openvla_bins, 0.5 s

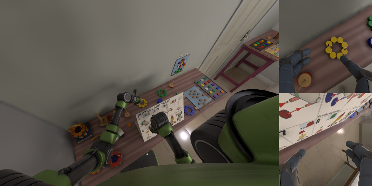R 174 264 759, 55 36 75, 80 -49 -34, 100, tips 0 -59 146, 12 58 147, -12 58 146. L -30 70 934, 3 13 99, 99 10 -5, 71, tips 0 45 145, 12 -43 147, -12 -44 146. Base. Camera 1783, 0 -55 -83

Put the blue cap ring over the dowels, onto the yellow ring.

152 113 129 139 151 135 202 128 128 128 128 128 128 128 128 128 147 125 145 132 130 135 196 128 139 128 128 117 128 128 117 128 128 128 128
